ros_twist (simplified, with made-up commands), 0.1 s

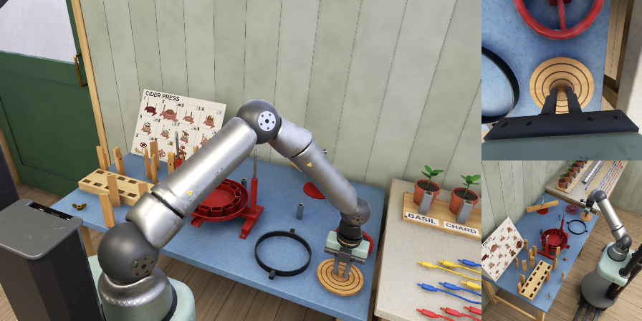R 444 -390 29, 0 0 -100, -1 -100 0, 19. Base. Camera -349 -397 832, 79 33 -51, 40 -92 2

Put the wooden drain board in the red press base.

twist: {linear: {x: -0.026, y: 0.067, z: 0.153}, angular: {x: 0.00, y: 0.00, z: 0.00}}
gripper: {position: 0.000}
cmd_vel: {linear: {x: 0.000, y: 0.000}, angular: {z: 0.00}}
